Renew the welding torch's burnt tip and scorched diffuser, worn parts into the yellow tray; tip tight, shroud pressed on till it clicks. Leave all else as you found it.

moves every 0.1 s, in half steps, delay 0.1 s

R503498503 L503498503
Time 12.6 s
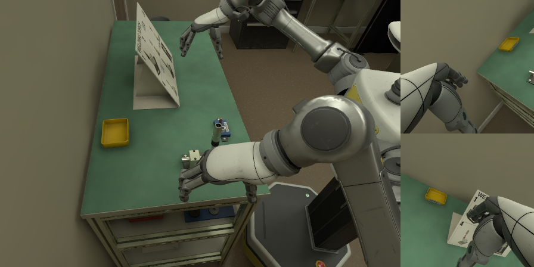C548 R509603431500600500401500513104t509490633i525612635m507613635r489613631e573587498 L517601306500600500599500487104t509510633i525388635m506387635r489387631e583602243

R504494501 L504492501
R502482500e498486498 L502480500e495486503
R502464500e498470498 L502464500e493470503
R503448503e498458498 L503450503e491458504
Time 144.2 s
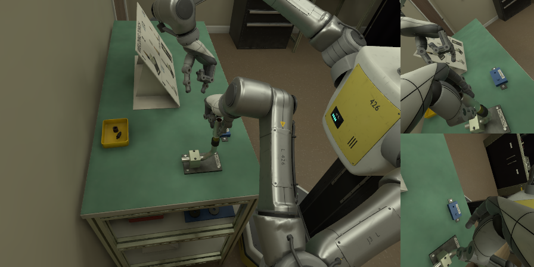C548 R505618405492587452582533546027t514521634i516581636m507547580r489544572e548555474 L522631373498600501535502406017t516468634i526435635m507434635r489453560e552620273

L503520499t499483495
Lt499483495
Lt499483495
Lt499483495
L502498501t500480493i497512496m500508496
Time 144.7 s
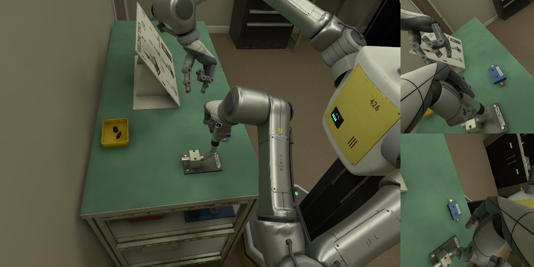C548 R505618405492587452582533546027t514521634i516581636m507547580r489544572e548555474 L523633373498600501535502406017t516468634i526435635m507434635r489453560e553622273

L502504501t500476491i497514495m500510495
L503510499t500475491
L503512499t500475491
L503516499t500475492m499510496
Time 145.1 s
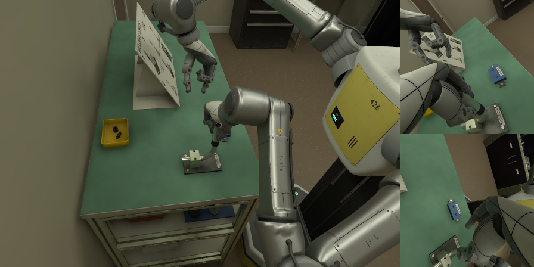C548 R505618405492587452582533546027t514521634i516581636m507547580r489544572e548555474 L523634373497600501535502406016t516467634i525435635m507435634r489453560e553623273

L503520499t500475492
L503522499t500475491
Lt503474491i498512496m499511496
Lt503474491
Lt503474491
Lt503474491
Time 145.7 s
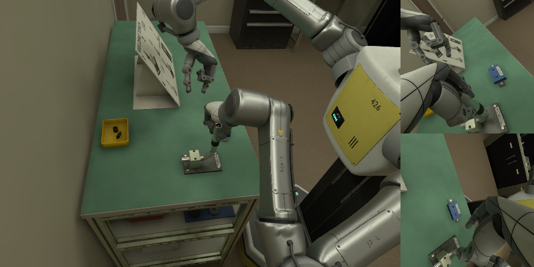C548 R505618405492587452582533546027t514521634i516581636m507547580r489544572e548555474 L523634373497600501535502406016t516467634i526435635m506435634r489453560e553623273

Lt503474491
L503514499t503474491
L503506499t503474491
L502500501t503475491
L502494501t503475491
L503490499t503474491
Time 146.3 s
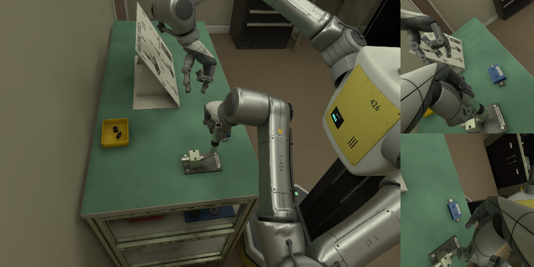C548 R505618405492587452582533546027t514521634i516581636m507547580r489544572e548555474 L523634373498600501535502406016t516467634i526435635m506435635r489453560e553623273

L503490499t503474491
Lt503475491m500511495
Lt502475491i497514495
Lt502475491
Lt503475491
Lt502481494i498510497m500509496
L502494501500498500500t501493499i500504499m500503499
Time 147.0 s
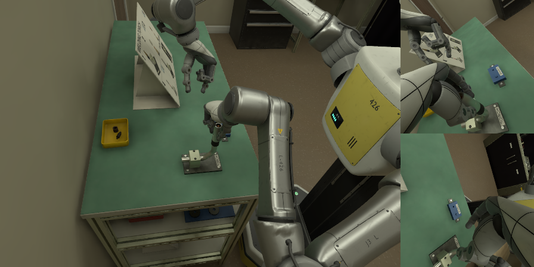C548 R505618405492587452582533546027t514521634i516581636m507547580r489544572e548555474 L523633373498600501535502406016t516467634i526434636m506435635r489453560e553622273

L502496501500496500500t500501500i500499500m500499500
hold
hold
Lt500500499i500499500m500499500
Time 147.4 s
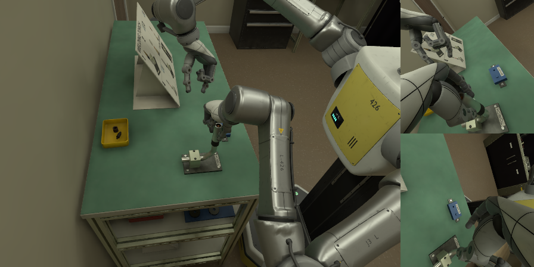C548 R505618405492587452582533546027t514521634i516581636m507547580r489544572e548555474 L522633373498600501537502407020t515470634i526433636m506433636r489453560e553622273

L503494499t500502500i500497500m500497500
L503468499500502500500t499506500i500492500m500493500r500501503
L504440500500504500500t499508500i500490500m500490500r500501506
L504422495t499509500i500489500m500489500r500501506
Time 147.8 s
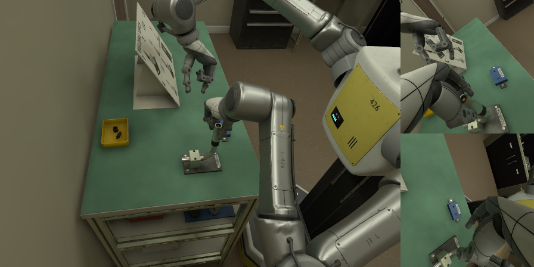C548 R505618405492587452582533546027t514521634i516581636m507547580r489544572e548555474 L523627373498600501536502407033t514475634i526425636m506426636r489454564e551618273

L509414484502502501500t498509500i500490500m500489500r500501506
L519414454t498510500i500490500m500490500r500502505
L530418428503502499500t498510500i500490500m500490500
L532430424501500498500t499506500
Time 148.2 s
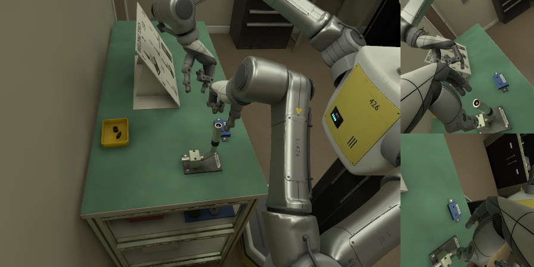C548 R505618405492587452582533546027t514521634i516581636m507547580r489544572e548555474 L525612367497600502535503406056t513486634i526413636m506413636r490456570e551609270

L525444441498498499500r500500501
L513468469
L504488491496500498500
hold
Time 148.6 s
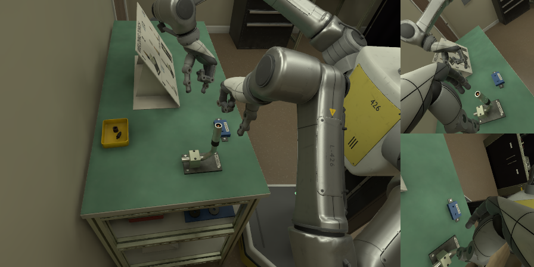C548 R505618405492587452582533546027t514521634i516581636m507547580r489544572e548555474 L529602356497600502535502406065t512490634i526408636m506409636r489456571e556601262

hold
hold
L504498500
hold
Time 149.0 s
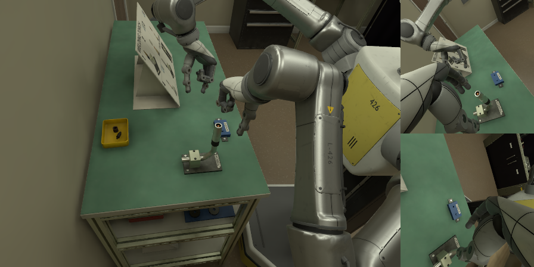C548 R505618405492587452582533546027t514521634i516581636m507547580r489544572e548555474 L529602356498600501535502406065t512490634i526408636m506409636r489456571e556601262

hold
hold
hold
hold
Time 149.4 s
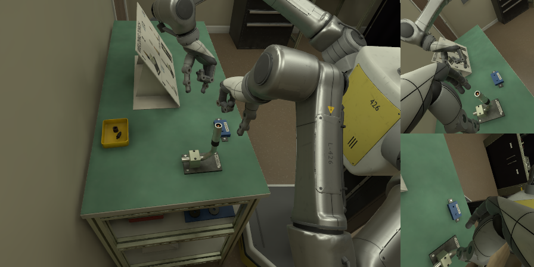C548 R505618405492587452582533546027t514521634i516581636m507547580r489544572e548555474 L529602356498600501535502406065t512490634i526408636m506409636r489456571e556601262

hold
hold
hold
hold
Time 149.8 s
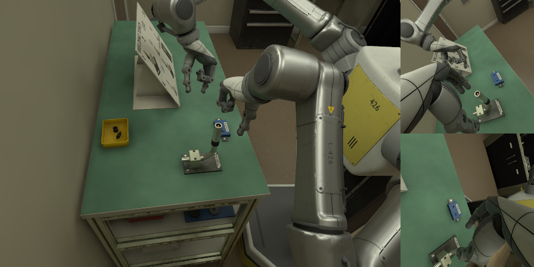C548 R505618405492587452582533546027t514521634i516581636m507547580r489544572e548555474 L529602356498600501535502406065t512490634i526408636m506409636r489456571e556601262

done
